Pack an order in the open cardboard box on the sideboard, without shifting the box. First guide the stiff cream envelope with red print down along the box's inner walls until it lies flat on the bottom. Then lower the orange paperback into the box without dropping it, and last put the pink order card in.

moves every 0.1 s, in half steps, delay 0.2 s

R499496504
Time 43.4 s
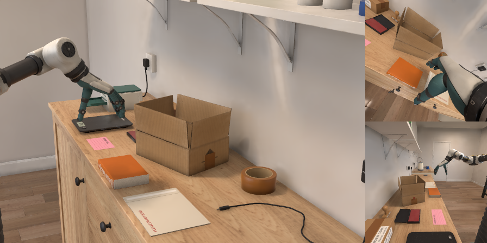C518 R440614613500600500592500540096t515488623i521606624m504606625r487607622l472604602e360582549

hold
Ri501500500r500489501l500498501
R501498504i502500500m501500500r500458494l502476507
Rm502500500r502436467l506446496
Rm502500500r503448447l507438468
Ri501500500r502476454l504461454
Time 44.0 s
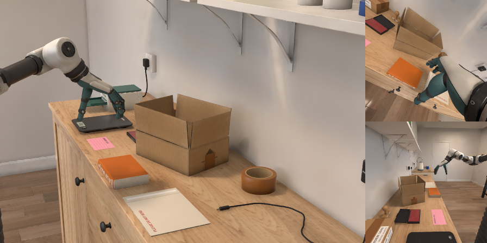C518 R440614614500600500592500540096t515488623i522605624m504606625r487579621l473591608e360582549

Rr501496475l502487462
Rr500500493l500501483
Rt500501500i500499500m500499500r500500496
R511502496502506498500t500512501i500485501m500488500l501500498
R525508484505514497500i500485501r500500499
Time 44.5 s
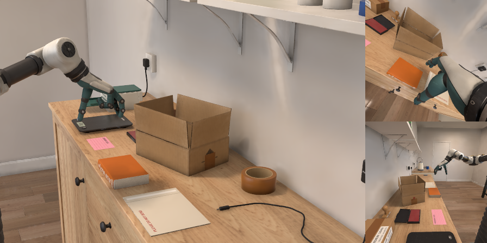C518 R440614614500600500592500540096t515488623i524605624m506606625r490540568l478539561e360583550

R543514473509522495500t500514501i500488500m500488500
R557518463513528494500t500505500m500495500
R564522458515532492500t500504500m500495500
R564520458513534492500t500504500i500498500m500498500l500500499
R564520458511536492500t500509501i500496501m500497500r500500498l500500498
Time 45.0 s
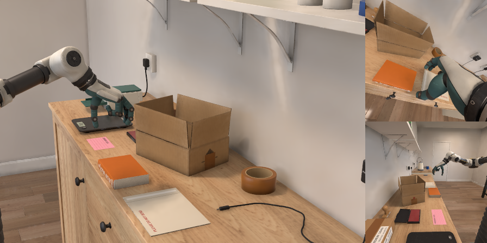C518 R451618606504600508597494522074t515502624i523589625m506592625r490540566l479539560e360590552

R564518458512536490500t500501500i500500501r500501500l500500499
R564518458512534490500i500501500
R564516458511534492500r500500501l500500501
R561514461511534492500t500498500
R563514464512536490500i500501500
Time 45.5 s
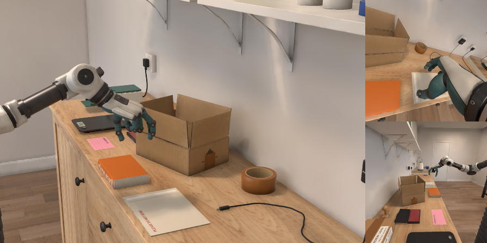C518 R469624594516597517598486488068t515506624i523588626m506589625r490541566l479539559e363607564

R562514466512536490500
R562510468511536492500
R561506472511536492500
R560504477510536491500
R560502481510536491500
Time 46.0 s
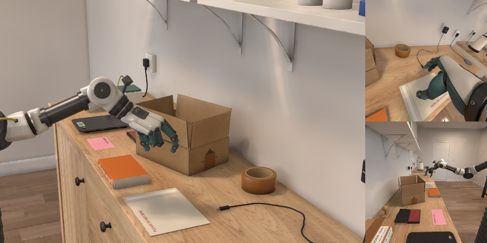C518 R487629584529593522588483455070t515504625i524589626m506589625r490540566l479539560e373614580

R556496483511536492500
R551492486513536494500
R547488487513536494500
R540486490513534492500
R532486491513534492500
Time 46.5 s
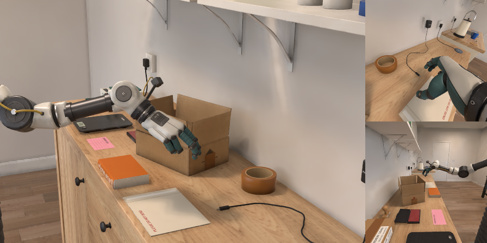C518 R504630579541589521567486427070t515504625i524589626m506589625r490540566l479539560e387608598

R521488493511528496500
R511488496509518497500
R502490498505510497500
R498494500
hold
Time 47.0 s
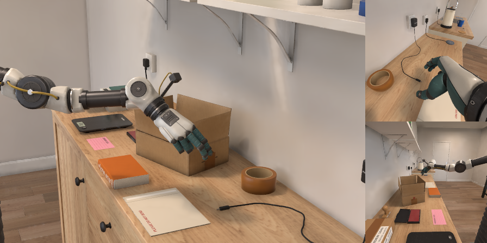C518 R511628577549585519548492412070t515504625i524589626m506589625r490540566l479539560e396595608

R494494501500500500500
hold
hold
R496500501
R496514501e504512501
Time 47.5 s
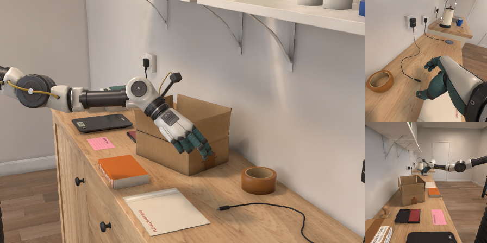C518 R512628577550585519547492412070t515504625i524589626m506589625r490540566l479539560e397594608

R495530503e502538498
R494546501e502552498
R496546499500500500500e502548498
R496540501e502546498
R495532503e503548496
